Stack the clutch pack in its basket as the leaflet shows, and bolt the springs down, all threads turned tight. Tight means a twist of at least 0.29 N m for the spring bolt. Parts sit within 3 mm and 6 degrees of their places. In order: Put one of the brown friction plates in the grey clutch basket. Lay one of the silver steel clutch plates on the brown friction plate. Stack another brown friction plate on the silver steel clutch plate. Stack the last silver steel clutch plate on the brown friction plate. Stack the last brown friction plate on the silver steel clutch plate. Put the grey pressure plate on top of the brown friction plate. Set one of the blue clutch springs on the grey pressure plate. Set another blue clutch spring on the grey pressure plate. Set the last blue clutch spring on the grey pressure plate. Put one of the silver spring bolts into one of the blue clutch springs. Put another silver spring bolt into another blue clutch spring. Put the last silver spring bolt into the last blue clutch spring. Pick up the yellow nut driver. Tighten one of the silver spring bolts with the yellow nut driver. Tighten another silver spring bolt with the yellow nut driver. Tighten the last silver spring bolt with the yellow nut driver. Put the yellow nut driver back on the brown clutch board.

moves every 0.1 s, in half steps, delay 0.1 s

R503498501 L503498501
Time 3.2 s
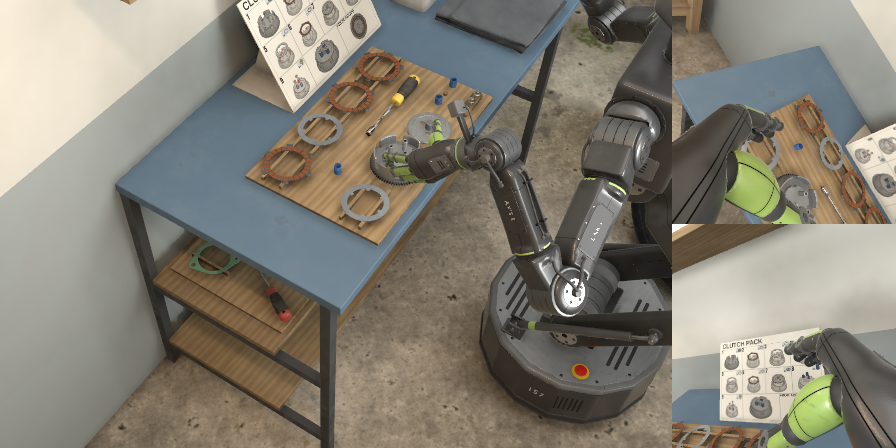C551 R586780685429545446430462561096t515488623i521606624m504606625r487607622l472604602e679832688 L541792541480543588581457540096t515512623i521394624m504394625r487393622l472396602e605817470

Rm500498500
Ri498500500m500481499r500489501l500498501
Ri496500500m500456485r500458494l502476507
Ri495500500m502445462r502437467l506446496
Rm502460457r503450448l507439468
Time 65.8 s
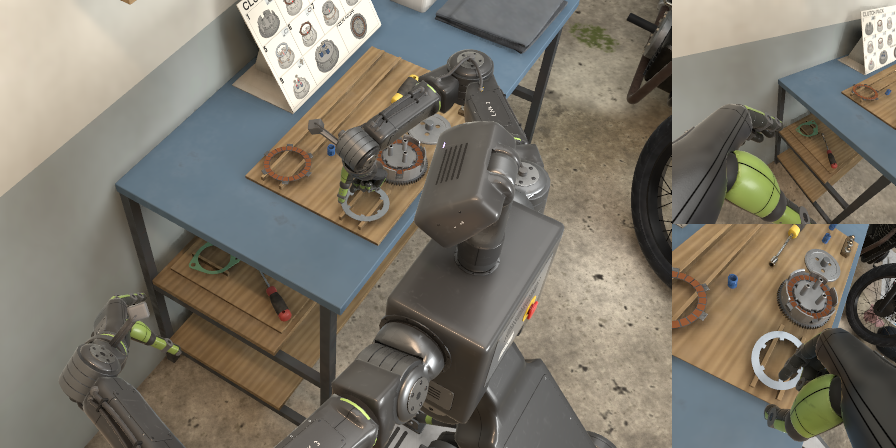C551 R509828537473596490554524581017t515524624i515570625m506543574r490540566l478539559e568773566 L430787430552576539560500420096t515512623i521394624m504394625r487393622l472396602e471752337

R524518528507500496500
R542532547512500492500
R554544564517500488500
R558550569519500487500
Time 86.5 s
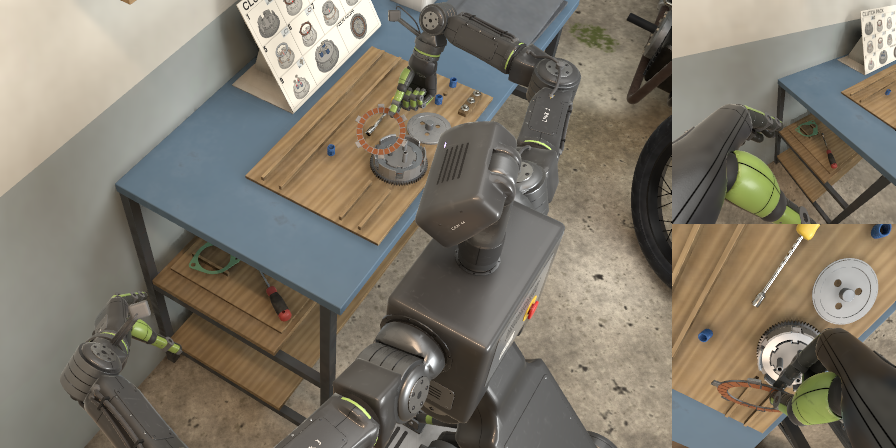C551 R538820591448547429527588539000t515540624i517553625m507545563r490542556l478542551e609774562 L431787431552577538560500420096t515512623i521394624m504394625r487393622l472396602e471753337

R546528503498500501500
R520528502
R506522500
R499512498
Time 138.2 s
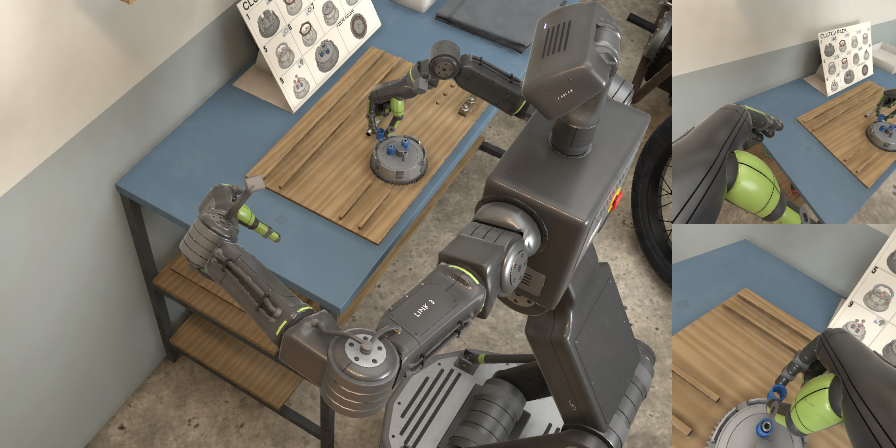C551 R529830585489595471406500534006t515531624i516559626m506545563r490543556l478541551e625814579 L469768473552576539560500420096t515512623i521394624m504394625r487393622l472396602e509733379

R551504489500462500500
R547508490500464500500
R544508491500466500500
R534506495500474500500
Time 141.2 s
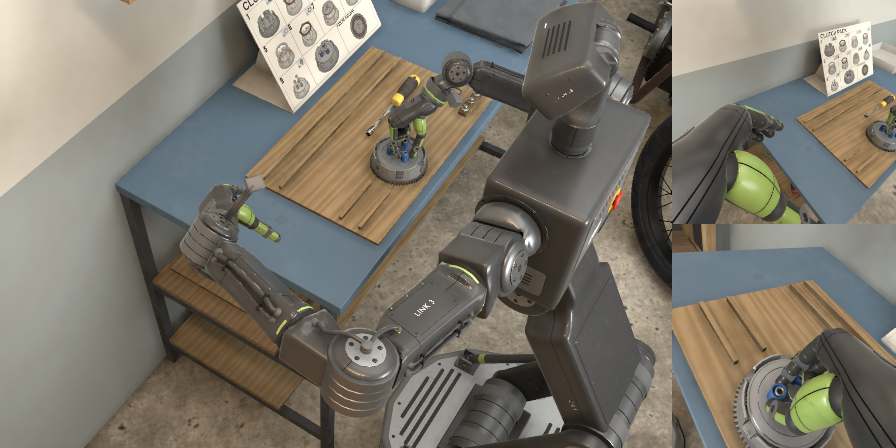C551 R542841579501595469400500496007t516530624i516560626m506545562r490543556l478541551e637811579 L469768473552577539560500420096t515512623i521394624m504394625r487393622l472396602e509733380

Rt500496500i500506500
Rt499494500i499508499m500499505r500498504l500500503
Rt499498500i499505499m500498507r500499503l500499503
Rm500497506r500498507l501498506
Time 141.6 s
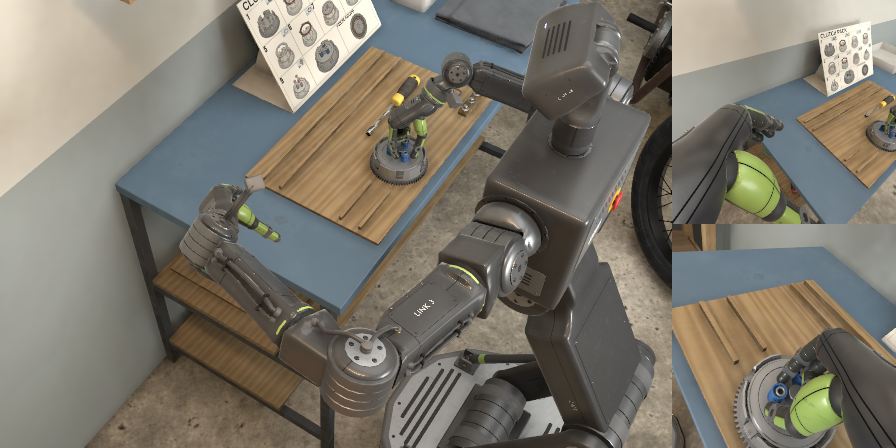C551 R542841579501595469400500497015t516525624i515567626m506545565r490542558l478541553e637811579 L469768473552577539560500420096t515512623i521394624m504394625r487393622l472396602e509733380

Rm500500505r500499504
Ri500499500m500500505r500500504l500500503
Rm500501504r500500502l500500502
Rr500500502
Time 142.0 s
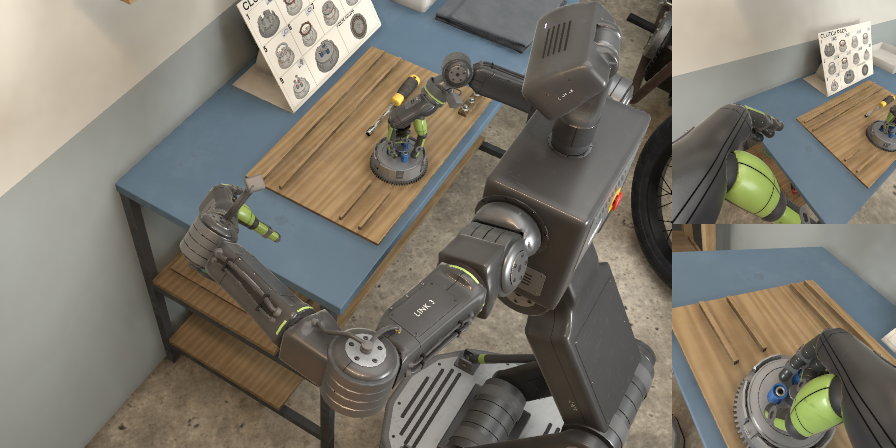C551 R542841579501595469400500497015t515526624i515568625m507543572r490541563l478540558e637811579 L469768473552577539560500420096t515512623i521394624m504394625r487393622l472396602e509733380

hold
Rr500499501l500500501
R503490501r500499501
R503480501r500499501
R502464499
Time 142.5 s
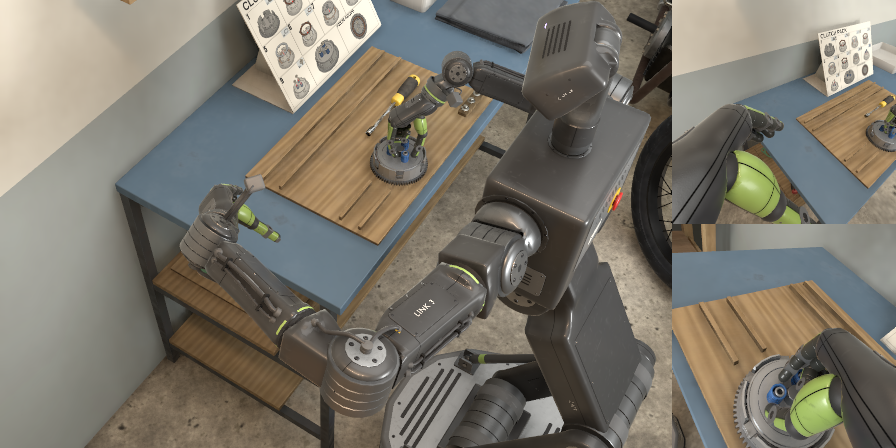C551 R542840579501595469400500497015t515526624i515568625m507544574r490540565l478539559e637811580 L469768473552577539560500420096t515512623i521394624m504394625r487393622l472396602e509733380

R502452499
R502448499m500500501
R502452499
R502464499
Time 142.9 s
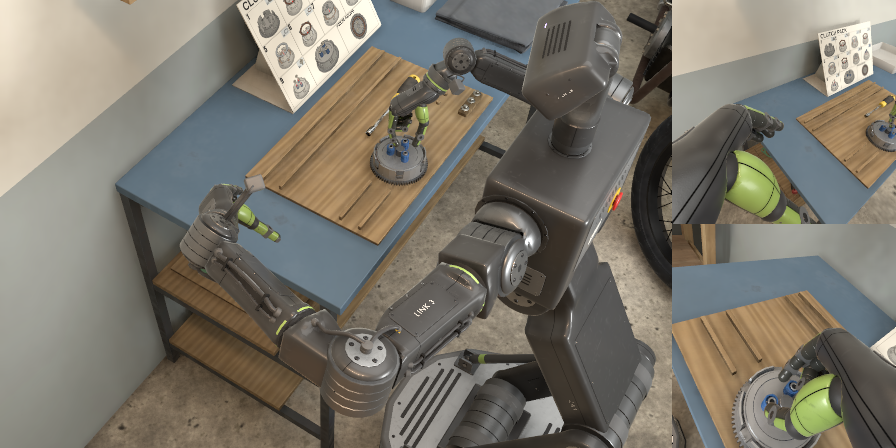C551 R542829579501595469400500497014t515526624i515568625m507543574r490540566l478539559e636808583 L469768473552577539560500420096t515512623i521394624m504394625r487393622l472396602e509733380

R502478499
R502490499
hold
hold
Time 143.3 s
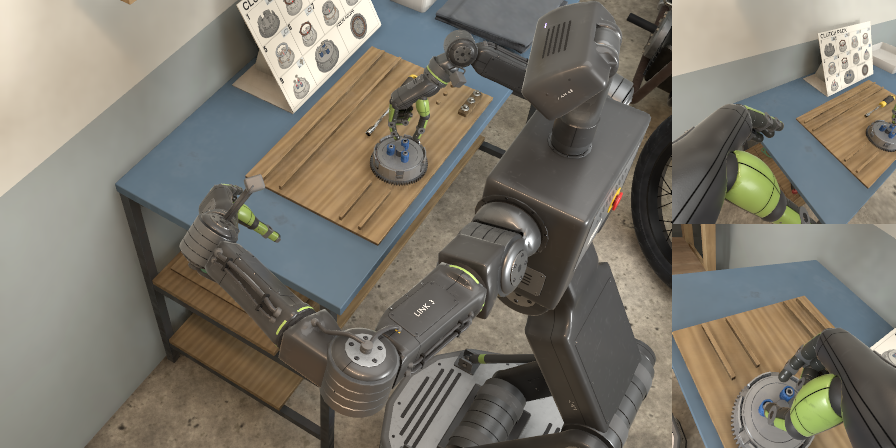C551 R542827579501595469400500497014t515526624i515568625m507543574r490540566l478539559e635807584 L469768473552577539560500420096t515512623i521394624m504394625r487393622l472396602e509733380

hold
Rt500496501i500505502
Rt499485502i499518502
Rt500472501i500528500
Rt500470498i500527497
Rt500477496i501520496
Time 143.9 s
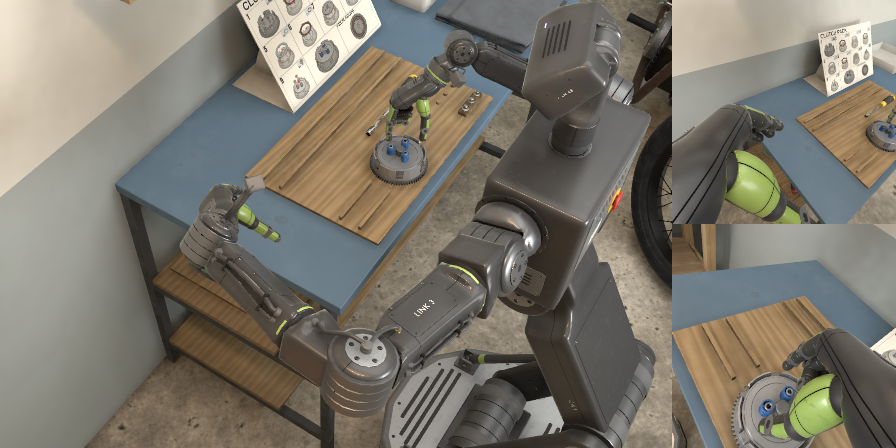C551 R542827579501595469400500497047t515505627i514591627m507543574r490540566l478539559e635807584 L469768473552577539560500420096t515512623i521394624m504394625r487393622l472396602e509733380

hold
hold
hold
hold
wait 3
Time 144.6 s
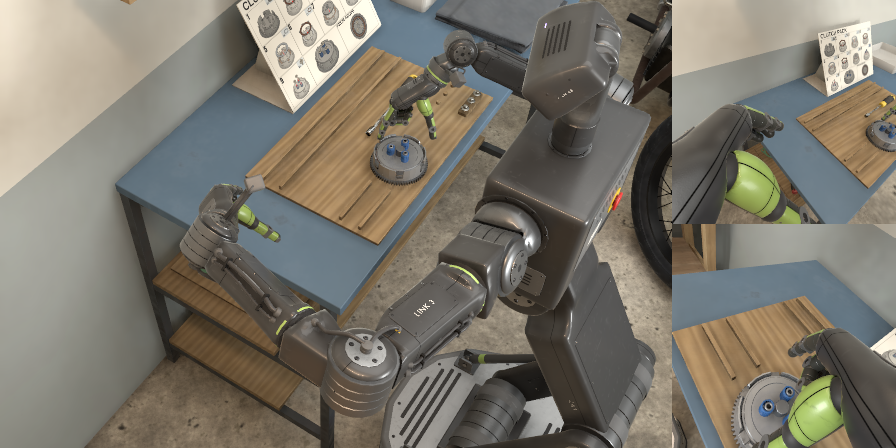C551 R542827579501595469400500497071t515488623i515605623m507543574r490540566l478539559e635807584 L469768473552577539560500420096t515512623i521394624m504394625r487393622l472396602e509733380

Re508478518
Re519452538
R503498501e522440545
R503498501500500500500e519438542
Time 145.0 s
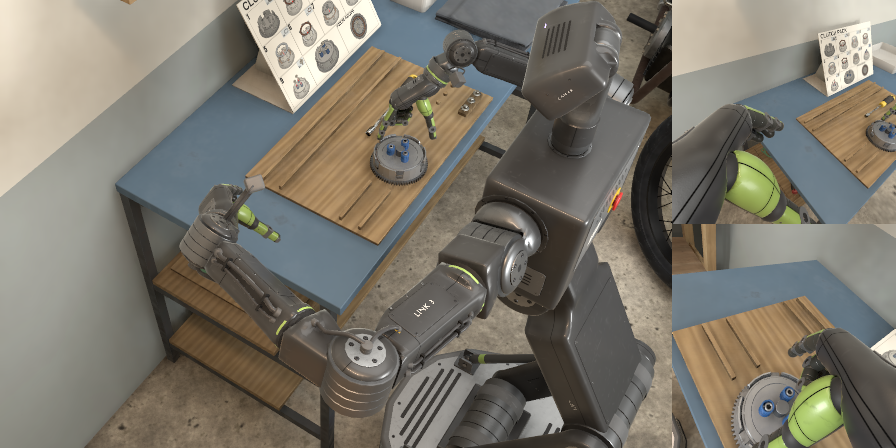C551 R542827579501595469400500497071t515488623i515605623m507544574r490540566l478539559e638799591 L469768473552577539560500420096t515512623i521394624m504394625r487393622l472396602e509733380

Re513438538
Re510438535
R504498499e508444529
Re504448524
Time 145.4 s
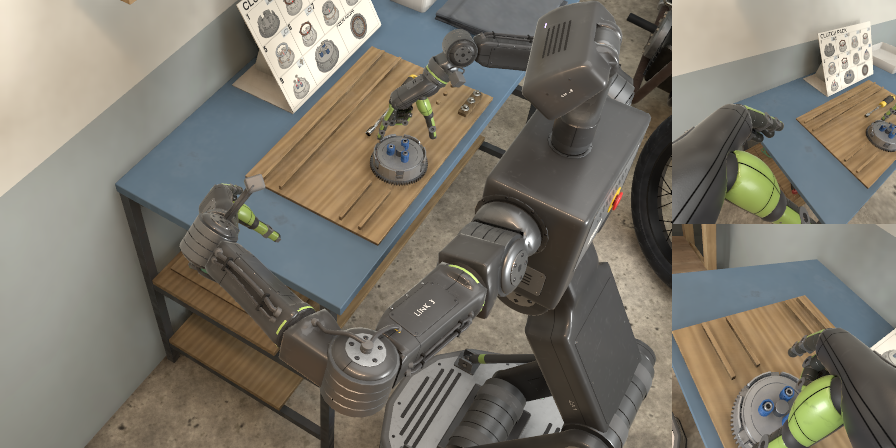C551 R542827579501595469400500497071t515488623i515605623m507544574r490540566l478539559e641786598 L469768473552577538560500420096t515512623i521394624m504394625r487393622l472396602e509733380

Re501452521
R502498499e498454520
Re495458516
Re496466512
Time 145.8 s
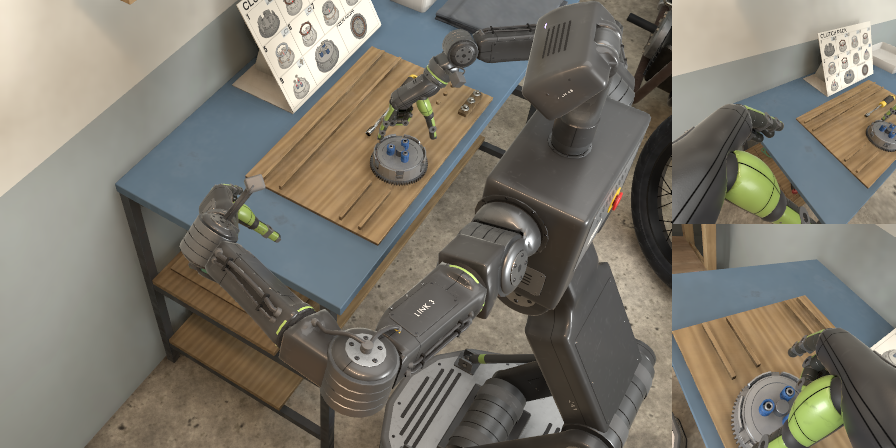C551 R542827579501595469400500497071t515488623i515605623m507544574r490540566l478539559e641776602 L469768473552577538560500420096t515512623i521394624m504394625r487393622l472396602e509733380

hold
hold
hold
hold
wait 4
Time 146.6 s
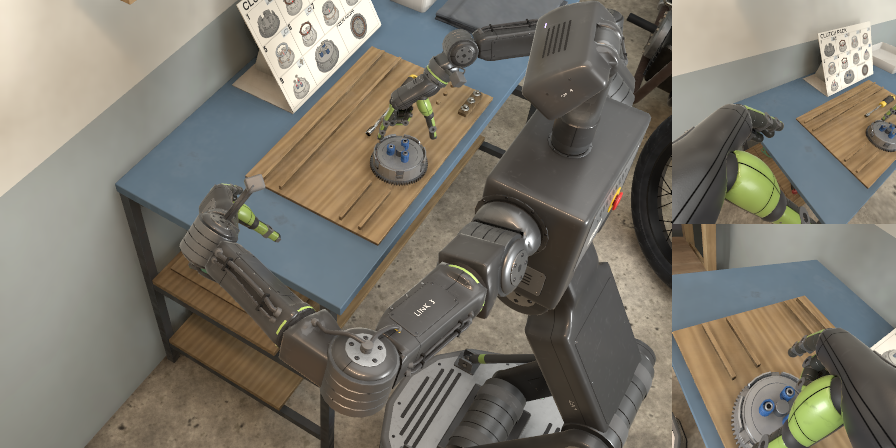C551 R542827579501595469400500497071t515488623i515605623m507544574r490540566l478539559e641774603 L469768473552577539560500420096t515512623i521394624m504394625r487393622l472396602e509733380

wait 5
R509498508502504499500t501515501i500483500
R519498519505508496500t501518498i500481497
R533498533508516493500t500516495i500484492
R540498543512522492500t500512487i501487484
R544498548512524492500t500510485i501489487
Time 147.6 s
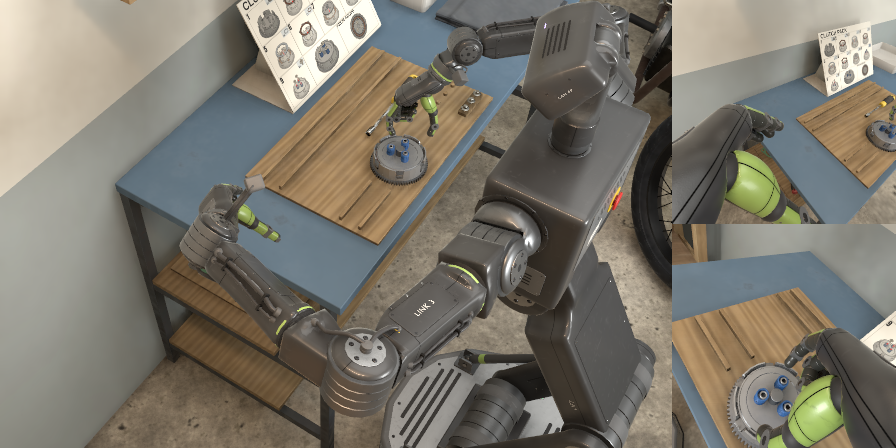C551 R547827584502596473400504506042t515507620i515584618m507544574r490540566l478539559e646769603 L469768473552577538560500420096t515512623i521394624m504394625r487393622l472396602e509733380

R547498550512524492500t501512489i501490493
R547498551514524491500t501512494i501491498
R545498550513524489500t501510498i501488500
R544498548513524489500t501510500i501495500
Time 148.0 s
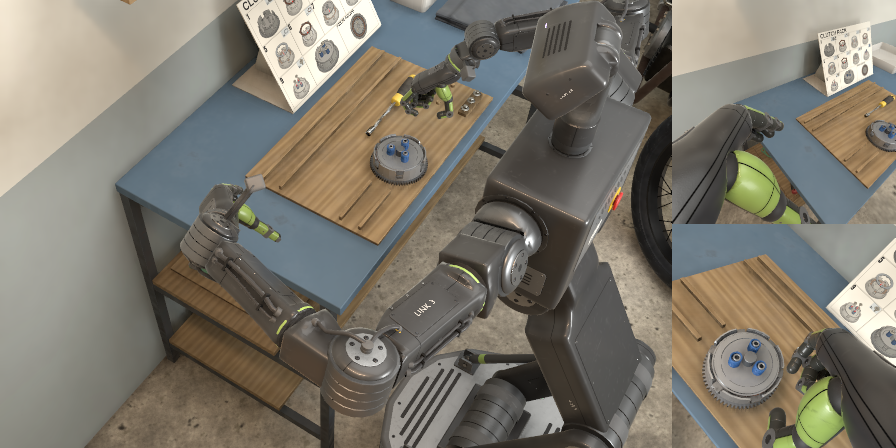C551 R557827595504598482403509524020t517522607i517570608m507544574r490540566l478539559e653761601 L469768473552577538560500420096t515512623i521394624m504394625r487393622l472396602e509733380

R545498550514524491500i501495500
R547498550514524491500i500497500
R547498550512524492500t500496499i500498499
R545498550514524491500t500498498i501495498m500500498r500500499l501500499
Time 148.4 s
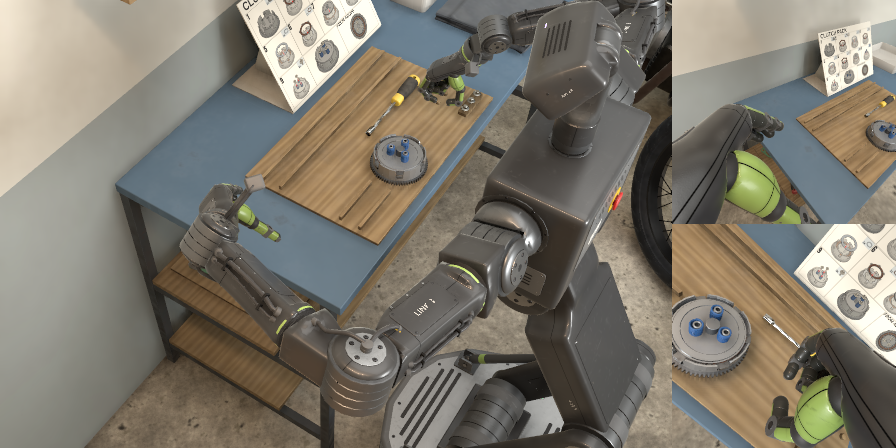C551 R566827607509599490410512542008t517530607i518563608m507543574r490540566l478539559e658755599 L469768473552577538560500420096t515512623i521394624m504394625r487393622l472396602e509733380

R545498550513524489500t500502500i500499500m499500500r500500501l501500500
R544502548513524489500r500500501
R543506546513524489500t500501501m500500501
R540514543514524491500t500502499i500497499m500500499r500500499l500500499
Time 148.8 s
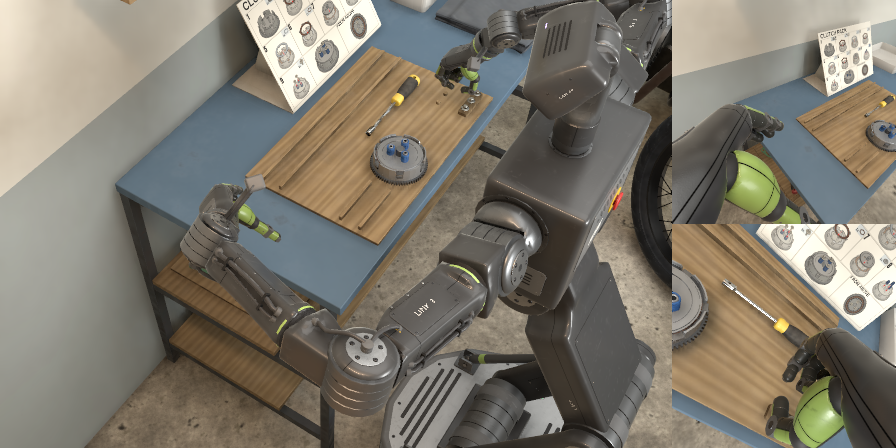C551 R576827618516599498421514559007t517530607i518562608m506543574r490540566l479539559e661751598 L469768473552577538560500420096t515512623i521394624m504394625r487393622l472396602e509733380

R538522542514524491500t500501500i500501500m501500500r500501500l500499500
R534530539514524491500i500501500m500500501
R531536536512524492500m500500501l500500501
R529544535514526491500
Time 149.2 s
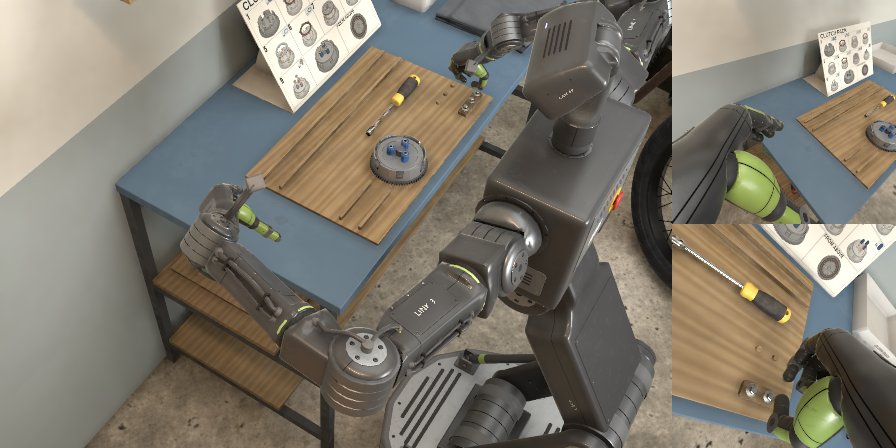C551 R583831626522598503432513572006t517531607i518562607m507543574r490540566l479539559e660752598 L469768473552577538560500420096t515512623i521394624m504394625r487393622l472396602e509733380

R528550533513524489500
R527550531511522490500r500499500
R526544527512522492500
R519534519511516494500
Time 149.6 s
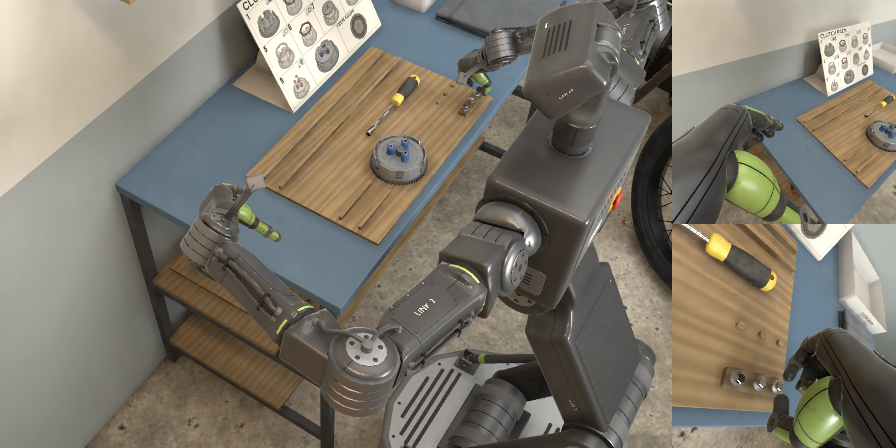C551 R590842634530595507447510584006t517531607i518562608m506543574r490541566l479539560e657759600 L469768473552577538560500420096t515512623i521394624m504394625r487393622l472396602e509733380

R513520513507510496500
R506508506
hold
hold
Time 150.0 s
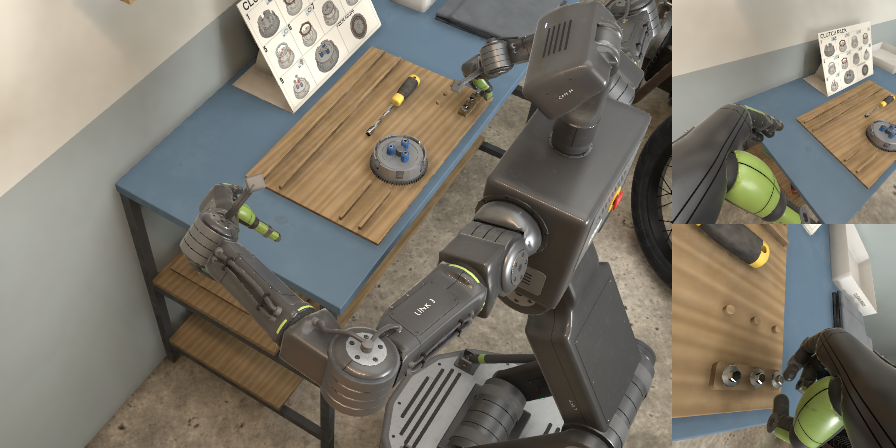C551 R593847637534594509455507589006t517531607i518562608m506543574r490540566l479539560e655763600 L469768473552577538560500420096t515512623i521394624m504394625r487393622l472396602e509733380

hold
hold
R503504514
R505512528503498501500
R506518523
